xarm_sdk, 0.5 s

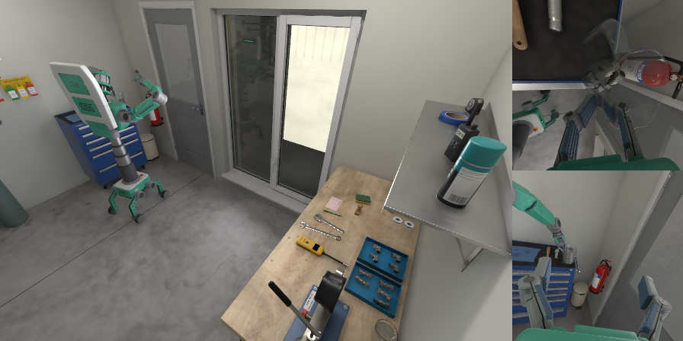R 404 -120 1425, 56 83 -7, 83 -55 6, 116. L 532 482 1147, 39 3 -92, 92 7 39, 5. Base. Camera -1457 -2081 2036, 76 29 -58, 36 -93 0
right.set_servo_cartesian([403.6, -119.9, 1425.3, 139.0, -84.4, 97.1])
right.set_gripper_position(850)
left.set_servo_cartesian([532.1, 481.8, 1147.4, 157.1, 0.0, 94.1])
left.set_gripper_position(37)
base.move(0.0, 0.0, 0.0)

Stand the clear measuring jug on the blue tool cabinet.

right.set_servo_cartesian([402.9, -123.7, 1425.0, 138.9, -84.7, 97.2])
left.set_servo_cartesian([531.7, 478.7, 1150.6, 156.4, -0.2, 94.1])
left.set_gripper_position(0)
base.move(0.9, 14.4, 1.6)
